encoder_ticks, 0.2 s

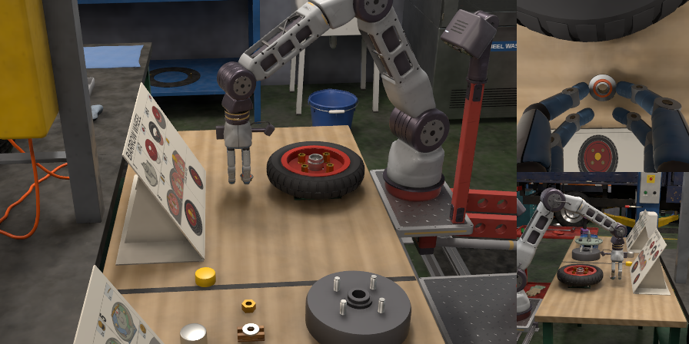R joints -20 23 99 0 59 -70, 827 185 54, 0 0 -100, 0 100 0, 31, tips 18 -23 147, 18 23 147, -18 20 146, -18 -20 146. Torso joints 271. Base. Camera 869 1739 866, -5 -89 -46, -100 6 -1
1820,2306,3172,2047,2714,1252,31,18,-23,147,18,23,147,-18,20,146,-18,-20,146,271,0,0,2048

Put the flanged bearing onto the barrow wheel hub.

1814,2256,3166,2047,2770,1259,16,19,-20,146,18,19,146,-18,20,146,-18,-20,146,271,0,0,2048
